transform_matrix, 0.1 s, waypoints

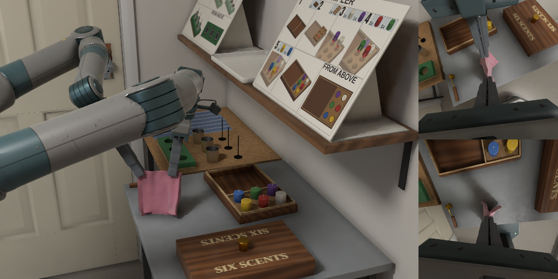R 589 90 131, -19 5 -98, -27 -96 0, 2. L 500 115 132, 45 -13 -88, -27 -96 0, 2. Base. Camera 324 -1124 751, 27 88 -39, 95 -30 -1
right matrix: 0.944 -0.272 -0.187 0.589 -0.266 -0.962 0.055 0.090 -0.195 -0.002 -0.981 0.131; gripper: 0.002
left matrix: 0.852 -0.269 0.450 0.500 -0.238 -0.963 -0.126 0.115 0.467 0.001 -0.884 0.132; gripper: 0.002
base: 0.000 0.000 0.000

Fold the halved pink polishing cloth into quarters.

right matrix: 0.525 -0.844 -0.108 0.529 -0.827 -0.536 0.173 0.092 -0.204 -0.001 -0.979 0.162; gripper: 0.001
left matrix: 0.475 -0.843 0.253 0.481 -0.742 -0.538 -0.400 0.167 0.473 0.002 -0.881 0.163; gripper: 0.000
